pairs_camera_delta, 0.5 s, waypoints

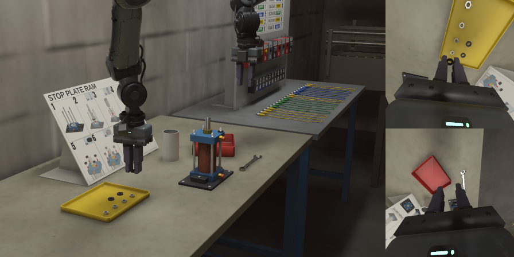R 184 -161 1768, -1 97 26, 89 12 -43, 30. L -162 107 1381, -1 96 27, -94 -10 33, 16. Base. Camera 564, 1 -96 -26

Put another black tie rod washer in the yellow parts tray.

R: position x=+0 y=+0 z=+0 | L: position x=-79 y=+68 z=-29 rotation rx=-0.1 ry=+6.4 rz=+1.7 grip=-4 | base forward=+0 left=+0 turn_left=+0.0
